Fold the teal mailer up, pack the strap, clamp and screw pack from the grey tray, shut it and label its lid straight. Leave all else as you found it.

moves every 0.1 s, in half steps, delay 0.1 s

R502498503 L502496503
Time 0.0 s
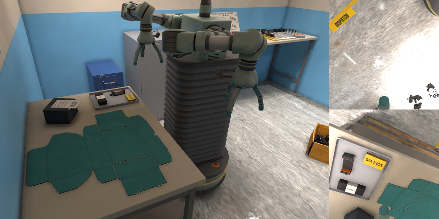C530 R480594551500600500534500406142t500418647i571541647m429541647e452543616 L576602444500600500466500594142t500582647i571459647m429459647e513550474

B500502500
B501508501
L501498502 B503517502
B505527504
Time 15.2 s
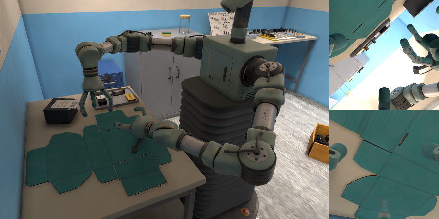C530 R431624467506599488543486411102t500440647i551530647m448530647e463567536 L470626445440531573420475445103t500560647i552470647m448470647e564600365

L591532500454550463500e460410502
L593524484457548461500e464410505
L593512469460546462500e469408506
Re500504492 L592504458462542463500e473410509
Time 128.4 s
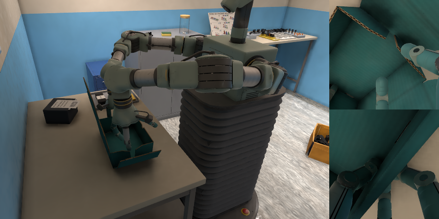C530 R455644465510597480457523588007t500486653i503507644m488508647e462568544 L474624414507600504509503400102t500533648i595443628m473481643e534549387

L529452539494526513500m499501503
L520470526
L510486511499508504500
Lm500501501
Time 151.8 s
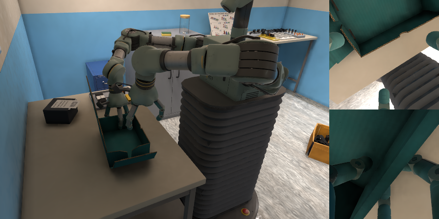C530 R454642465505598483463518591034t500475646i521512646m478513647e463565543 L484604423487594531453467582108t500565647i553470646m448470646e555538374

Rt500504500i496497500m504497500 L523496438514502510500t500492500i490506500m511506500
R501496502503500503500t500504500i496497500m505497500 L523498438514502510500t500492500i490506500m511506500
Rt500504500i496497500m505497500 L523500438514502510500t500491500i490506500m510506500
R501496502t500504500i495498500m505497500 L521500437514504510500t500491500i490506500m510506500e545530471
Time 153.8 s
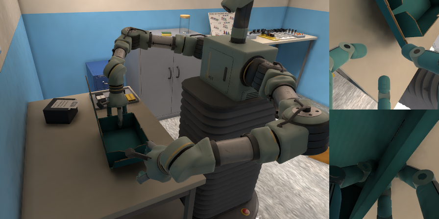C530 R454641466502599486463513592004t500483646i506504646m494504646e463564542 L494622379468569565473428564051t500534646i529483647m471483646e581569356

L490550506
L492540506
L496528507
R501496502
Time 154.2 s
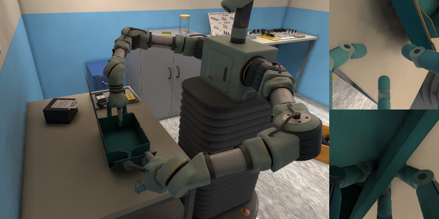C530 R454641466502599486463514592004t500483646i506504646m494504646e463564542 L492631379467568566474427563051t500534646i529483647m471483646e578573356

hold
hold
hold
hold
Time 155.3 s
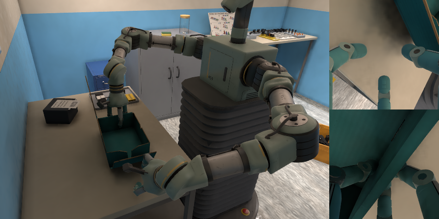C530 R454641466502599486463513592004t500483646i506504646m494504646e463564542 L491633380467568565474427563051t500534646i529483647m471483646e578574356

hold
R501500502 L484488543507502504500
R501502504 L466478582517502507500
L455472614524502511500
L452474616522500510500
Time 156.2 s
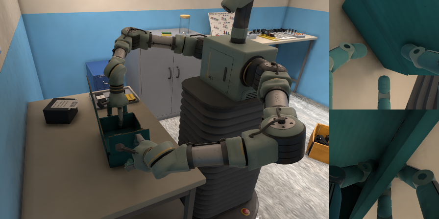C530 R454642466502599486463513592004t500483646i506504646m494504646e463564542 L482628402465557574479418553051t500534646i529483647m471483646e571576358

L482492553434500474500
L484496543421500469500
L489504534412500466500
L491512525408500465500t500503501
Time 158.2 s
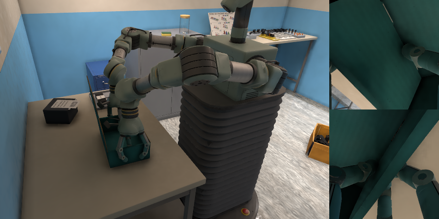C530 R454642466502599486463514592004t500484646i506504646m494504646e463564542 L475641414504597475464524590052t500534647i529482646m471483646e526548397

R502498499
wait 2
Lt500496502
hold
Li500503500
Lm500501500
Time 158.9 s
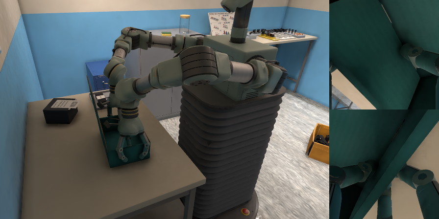C530 R454642466502599486463514592004t500484646i506504646m494504646e463564542 L475641414504597475464524590051t500532648i529482646m471483646e526548397

Li500504500
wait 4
L503500497
hold
L503498497
hold
hold
Lt500484499
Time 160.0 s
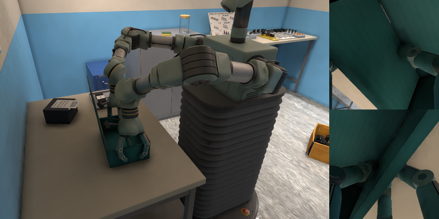C530 R454642466502599486463514592004t500484646i506504646m494504646e463564542 L475641414504597475464524590050t500532649i530483647m471483646e526548397

Lt500483499
Lt500486498
Li499506499m500502500
Lt500490497
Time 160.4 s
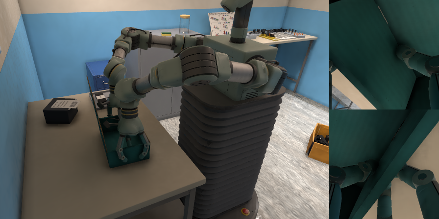C530 R454642466502599486463514592004t500483646i506504646m494504646e463564542 L475641414504597476464524590048t500526651i530482647m471482647e526548397

hold
hold
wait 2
L505500497487500494500e485512519
L506500493476500489500
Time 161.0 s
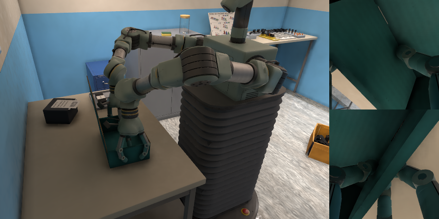C530 R455642466502599486463514592004t500483646i506504646m494504646e463564542 L475641414504597476464523590047t500526651i530482647m471482647e526548397

L506500491466500487500e463514554
L507498489463500484500e461516560
L507498489462500486500e462522556
L507498489464502486500e465524553
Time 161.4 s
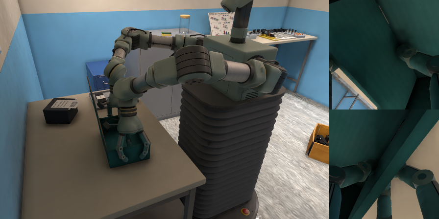C530 R455642466502599486463514592004t500483646i506504646m494504646e463564542 L476640412510592463465538586047t500527650i529483646m471483647e523549402

L506498493472502490500i501505500e473522540
Lt500492498
Lm500502500
Lt500495499
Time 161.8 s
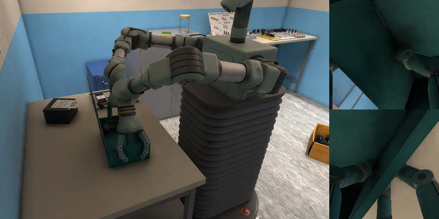C530 R455642466502599486463514592004t500483646i506504646m494504646e463564542 L477640411514586452468550580044t500524650i530484647m471484647e519552407

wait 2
L502500499502500501500
L502500499508498502500
L502502501514498504500
L502502501515500504500
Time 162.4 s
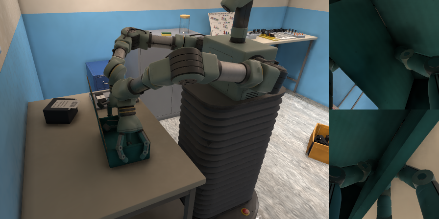C530 R454642466502599486463514592004t500483646i506504646m494504646e463564542 L476640411514587453467549581044t500524650i530485647m471484647e519552407

L502504501515500504500
L501504502517500505500
L501504502517500505500t500497499
L501504502517500505500
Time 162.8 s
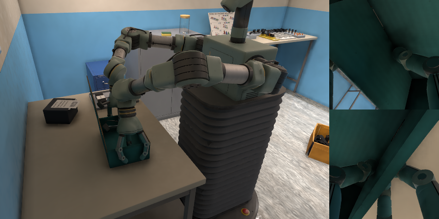C530 R454642466502599486463514592004t500483646i506504646m494504646e463564542 L476641411512591460466541584042t500522650i530486647m470485647e522553402

L501502502517500505500t500496500i499502500
L501502502517500505500t500493499
L499502502517500505500
L499502502517500505500
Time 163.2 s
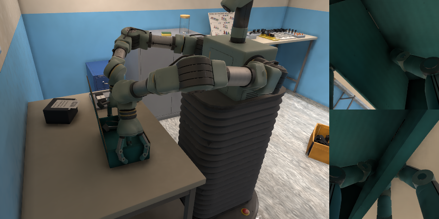C530 R454642466502599486463514592004t500483646i506504646m494504646e463564542 L476642412509595471464531588039t500517649i530487647m470485647e525554396

L499502502517500505500
L501502502517498505500t500495499
L501502502519498505500t500493499
L502502501523500506500t500492498
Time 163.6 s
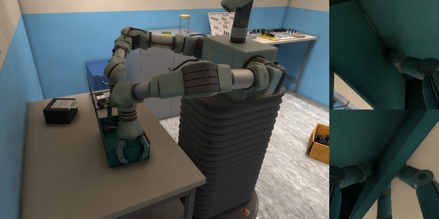C530 R454642466502599486463514592004t500483646i506504646m494504646e463564542 L476642413507598479463522590037t500514648i530487647m470485647e527556392

L502502499527500509500t500492498i500503500
L503502497532500513500t500494498
L505502495536500514500t500496499i500505500m500501500
L506502493541500517500
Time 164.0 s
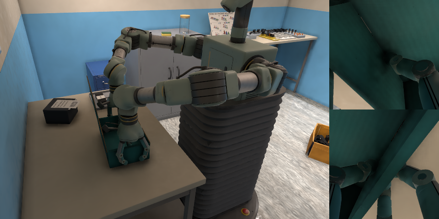C530 R454642466502599486463514592004t500483646i506504646m494504646e463564542 L475643413502600494462506592033t500508648i530486647m471484647e532559385

L506502493545500518500
L506502491545500518500
L505502495532502513500
hold
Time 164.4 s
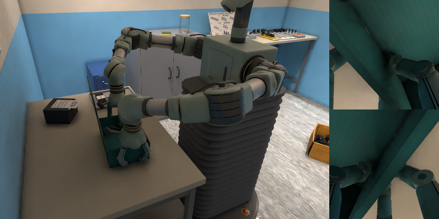C530 R454642466502599486463514592004t500483646i506504646m494504646e463564542 L476643413493598518463481591034t500509649i530486647m471484647e542566374

L502500501
L501500502502500501500
hold
hold
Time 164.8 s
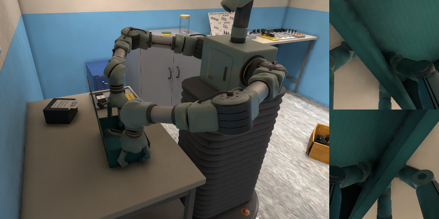C530 R454642466502599486463514592004t500483646i505504646m494504646e463564542 L476643412490596525464473589034t500509649i529486647m471485647e545568372

hold
Lt500481486i491502502m508503502
Lt500480485
Lt500482487i492503501
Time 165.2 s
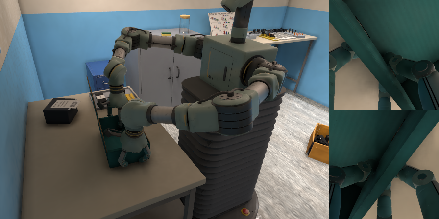C530 R455642466502599486463514592004t500483646i506504646m494504646e463564542 L476643413489596525463473589030t500506646i527484649m473483648e545569371

L504500499t500485490i496507500m503507500
Li497507500
Lt500486491i498507500m501507500
Li499507500m500507500
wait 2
Rt500512494i488493491m512492491
Rt500504497i499499496m502499496
Rt500496499i511506500m490506500
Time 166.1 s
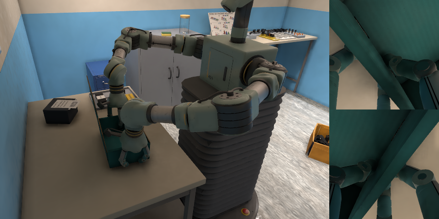C530 R455642466502599486463514592004t500483646i506504645m494504646e463564542 L476643412489596525464473589029t500506646i526484650m474484650e545568372

Rt500493500i515508501m485508501
Rt500493501i513507503
Rt500495501
R502498501t500499501
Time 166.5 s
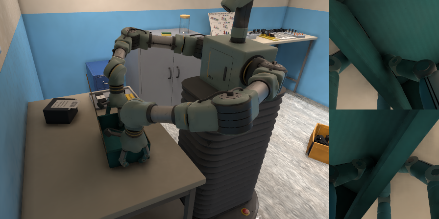C530 R454642466502599486463514592027t500477646i518510646m482510646e463564542 L476643412489596525464473589029t500506645i526484650m474484650e545568372

Rt500501500
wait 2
R501496502
R501492502
R504474501
R505444497
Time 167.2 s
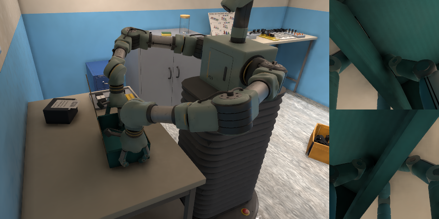C530 R454641466502599486463514592032t500476647i520512647m479512646e463564542 L476643412489596525464473589029t500506645i526484650m474484650e545568372

R509408496498500499500
R514378493496502499500
R527372483485506496500
R543386464469512494500
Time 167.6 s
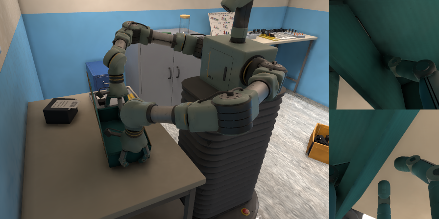C530 R455630466502599485463515592032t500475647i520512647m479512646e464557543 L476643412489596525464473589028t500505645i526484650m473484650e545568372

R559418441451518489500
R569452419442522486500t500504499 Li497503500
R578488403438522483500m500498500 Li497504500
R584512386436522483500t500501500m500493500 Li497505500
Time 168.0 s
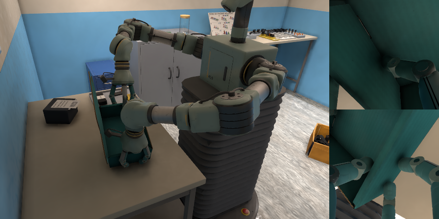C530 R464614457504592462474538589042t500476647i523522648m482526646e464555549 L476643411489596525464473589027t500503643i526484651m474481650e546568371

R592526374434520482500t500499500i494487498m498481501
R499498498502500501500t500497500i494479497m495473501 L500500500500500500500
R487492509510494503500i496474498m497468501 L497502512499496498500
R472486519t500498500i497471497m498465500
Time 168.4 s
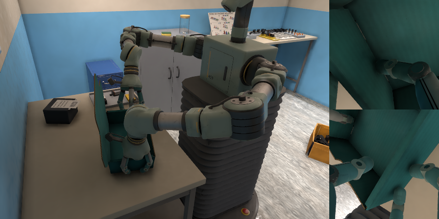C530 R469615450502586449483551584054t500475647i523532647m482537645e463564551 L477642406487595530469468589035t500495640i525476651m475471649e551570368

Ri495477496m496468499 L500504506t500494495
Ri495482496m496474499
Rt500497500i498485496m493477499
R509498488t500492500i503491498m486481500
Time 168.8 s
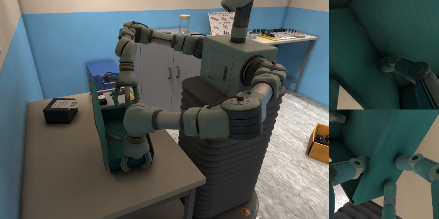C530 R466614453502588453481547586036t500473647i523511646m483520645e464559551 L477642406487595528468469589028t500499641i524481652m474478649e550570368

R508494492t500492500i505493498m483482500
R508486494i506496499m481483500
R505478495t500499500i506497500m481483500
R505466495t500501500i506500501m483481499
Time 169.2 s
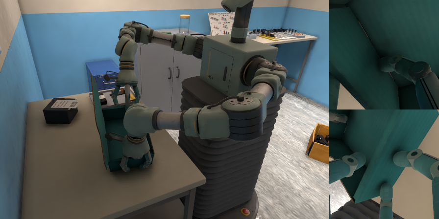C530 R466613454503588452481547586045t500465647i527506644m477518645e464559552 L477642406487595529468469589027t500499641i524481652m474478649e551570368

R506452493i505502501m485481498 L498502514493494494500
R511448490496502499500i500509502m489482498 L500502515489492493500i499507499
R518450486492502498500i498509502m492483498 L502502517483490493500
R524464480486504496500i497508501m495485498 L503502519477488492500i499506499m499512500
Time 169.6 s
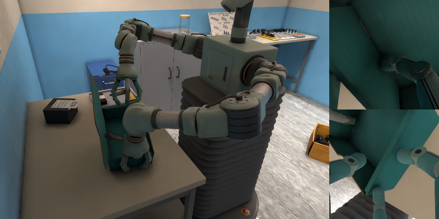C530 R467606453503587451481548585054t500465647i531511646m463511646e464556553 L477642407488595527467470590027t500501642i525482652m475478649e550569369

R531484471479506494500m496486498 L504502522474486489500m498512500
R531504469475506491500m506505501 L507502521469486485500t500488492i499508499m499508500
R529516468471506492500i500501500m509514502 L510504517469486485500
R527522468471504492500m508513502 L512504518468486487500
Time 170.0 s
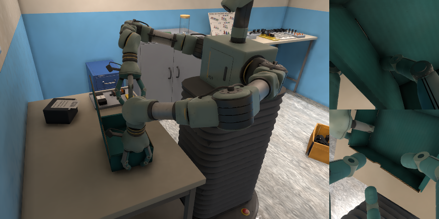C530 R471603448505581442484558580054t500466647i529516646m462503646e464557553 L478643409492599514461484591027t500501642i525481652m474480650e545565372

R527528470471506492500m505508500 L510504517470488488500
R526530472471504492500m504506500 L510504515474490489500
R526534472471504492500 L509504513478490490500
R526534474471504492500m501503500 L508504508483492493500
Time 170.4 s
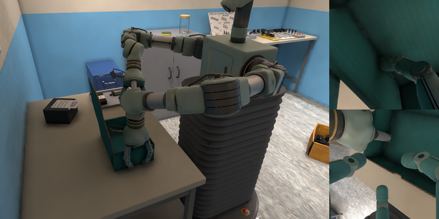C530 R475608443506571430489571570052t500466647i529517646m470515646e463567554 L479643411498600497455502589027t500500642i525481652m474480650e538560378

R525536476471504492500 L506502508488494497500
R525536478473504493500 L505502503492496498500
R523534477479504494500
R517526482485502496500
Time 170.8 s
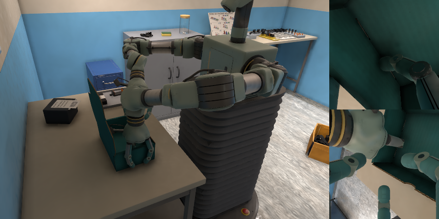C530 R479613439507559419494581558052t500466647i529517646m470517646e463579555 L480643412500600491452508588027t500500642i525481652m474480650e535559382

R511514489
hold
hold
hold
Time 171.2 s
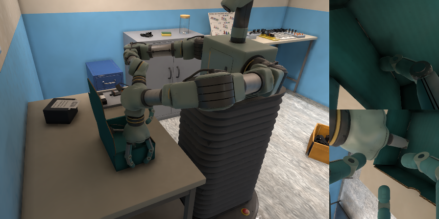C530 R481616437508554416496584554052t500466647i529517646m470517646e464586555 L480643412500600491452508587026t500500642i525481651m474480650e535559382

Lt500516508i511502498m489502498
Lt500518506i512505497m487505497
Li514507497m486507497
Lt500511502i510501497m495502497
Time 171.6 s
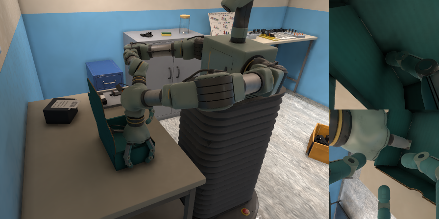C530 R481616437508554416496584554052t500466647i529517646m470517646e464586555 L480644412501600491452508587042t500512647i533485649m465484648e535559382

Lt500507501i497498497m505499498
R504498501 Lt500506503i492496499m508497500
Lt500503504m507498500
Lt500492501
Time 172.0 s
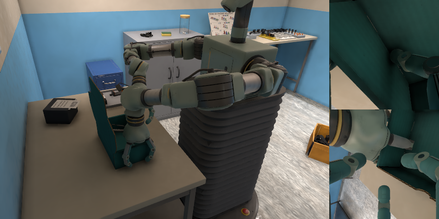C530 R481616437508554416495584554052t500466647i529517646m470517646e464586555 L480644412501600490452509587044t500518647i532484647m467484646e535559382

Lt500489499m502499500
Lt500490500i499500500
Lt500498502
Lt500511505
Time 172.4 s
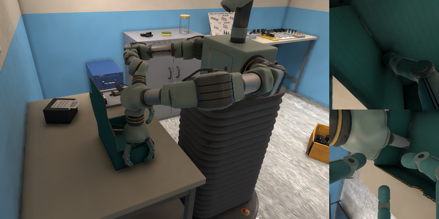C530 R481616437508554416496584554052t500466647i529517646m470517646e464586555 L480644412500600490452509587035t500507648i530483647m470482646e535559382

Lt500522505i499501499m501502500
Lt500519504m502503501
Rt500504501i500500501m501500501 Lt500517502m501501500
Rt500520502i495499503m504497503 Lt500517502
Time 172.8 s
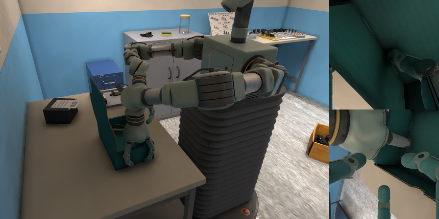C530 R481616437508554416495584554052t500466647i529517646m470517646e464586555 L480643412500600490452509587039t500516650i529484646m471484647e535558382

Rt500541498i494500508m509494508 Lt500518502
Rt500555487i487497507m511493507 Lt500515503m499499500
Rt500546482i488496505m510494504 Lt500508503
Lt500495501
